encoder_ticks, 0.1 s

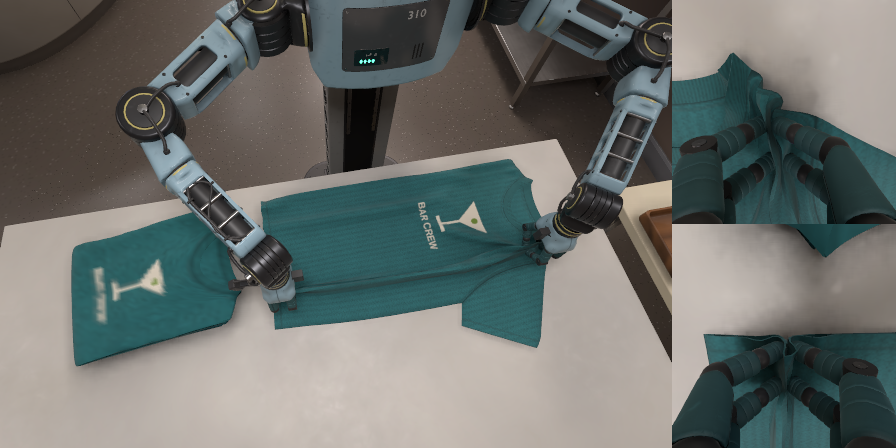R joints 82 57 -101 93 84 -72 -142, 491 -297 17, 0 0 -100, -100 0 0, 1, tips 18 -6 127, 19 11 128, -19 10 127, -19 -8 127. L joints 83 56 -103 93 -95 72 38, 490 293 17, 0 0 -100, 100 0 0, 0, tips 19 -4 128, 19 -20 130, -19 -13 127, -19 6 126. Torso joints 676. Base. Camera 719 -214 852, -41 7 -91, 17 98 -1
2977,2692,899,3102,3006,1227,429,1,18,-6,127,19,11,128,-19,10,127,-19,-8,127,2990,2684,882,3104,963,2866,2480,0,19,-4,128,19,-20,130,-19,-13,127,-19,6,126,676,0,0,2048

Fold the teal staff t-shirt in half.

2994,2719,907,3145,3008,1204,441,0,18,14,116,19,-19,108,-19,-18,109,-19,19,109,3008,2712,889,3146,965,2888,2492,0,19,-25,113,19,16,109,-19,15,111,-19,-18,110,676,0,0,2048
